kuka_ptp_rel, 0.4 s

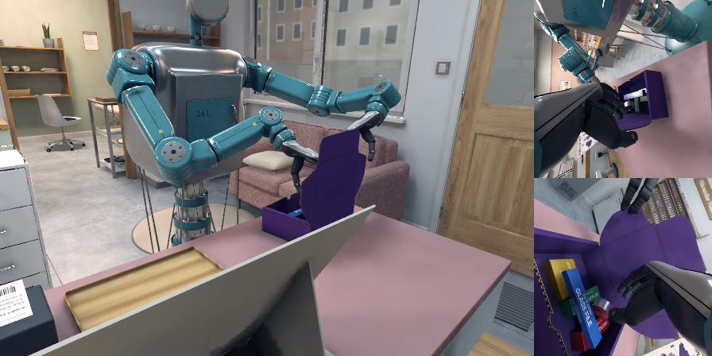R joints 51 7 -61 99 -5 -90 32, 539 -12 915, 31 -31 -90, 90 39 18, 33, tips 15 23 124, 21 71 125, 4 71 125. L joints 72 31 -48 61 103 -89 -123, 591 175 978, 44 -37 -82, 69 73 4, 36, tips 15 -21 124, 21 -73 125, 4 -73 125. Torso joints 307. Base. Camera 1012 -741 1223, -62 72 -31, 76 65 2

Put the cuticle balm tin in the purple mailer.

R: PTP_REL {A1 -0.56, A2 0.04, A3 -0.19, A4 -1.22, A5 -0.58, A6 1.37, A7 0.58}
R: GRIP(32.9)
L: PTP_REL {A1 -0.02, A2 0.04, A3 0.03, A4 -0.09, A5 0.04, A6 -0.04, A7 -0.12}
L: GRIP(36.5)
